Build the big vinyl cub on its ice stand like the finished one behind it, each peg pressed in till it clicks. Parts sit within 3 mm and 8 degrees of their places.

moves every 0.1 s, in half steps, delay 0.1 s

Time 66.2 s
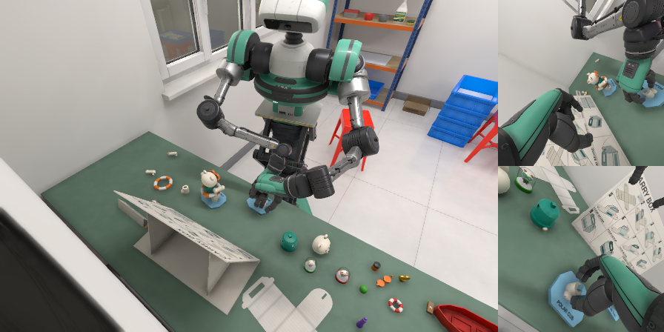C544 R506687401480598510447498415036t515521624i524572625m506572625r490540564l478539558e457627463 L502645365463593496570525433031t515485624i515422626m506456574r490460566l478461559e587626408

R500456500
R500468500
R500484500
hold
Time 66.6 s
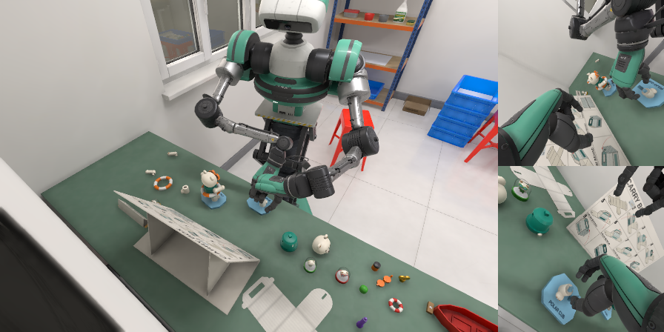C544 R506680401480598510447498415036t515521624i524572625m506572625r490540566l479539559e456624462 L501645365463593496570525433031t515485624i515422626m506456574r490460566l478461559e587626408

hold
R498482501502498499500t500498500i500502500m500503500e493486495
R495458503502494499500t500495500i500506500m500506500
R487420505500490500500
R480392506500486500500
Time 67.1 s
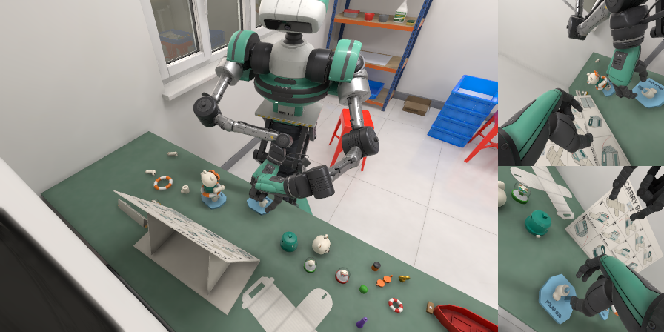C544 R505676401480598510449498414040t514520624i524574625m506574625r490540566l479539559e454622461 L502645365463593496570525433031t515485624i515422626m506456574r490460566l478461559e587626407

R479370506500482500500e460444500
R477362507501482502500e462436499
R477360507501482502500e463424499
R476360506503482501500e462394499
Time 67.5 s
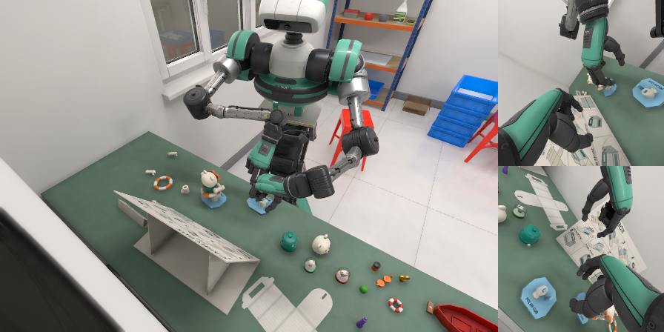C544 R501652402479598507459498409046t514516624i524578625m506578625r490540566l479539559e446612462 L501645365463593496570525433031t515485624i515422626m506456574r490460566l478461559e587626407

R476360506503482501500e461368507
R476360506500482500500e464360521
R475368508500480500500e467388533
R468380512502474499500e466426542
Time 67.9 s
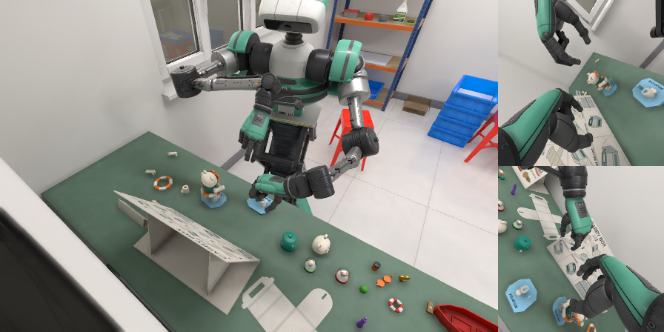C544 R497624403478597505471498404046t514516624i524578625m506578625r490540566l479539559e438588463 L501645365463593496570525433031t515485624i515422626m506456574r490460566l478461559e587626407

R453414517503462501500
R437446521502448499500
R422476527502436499500
R413492531500430500500e431546616
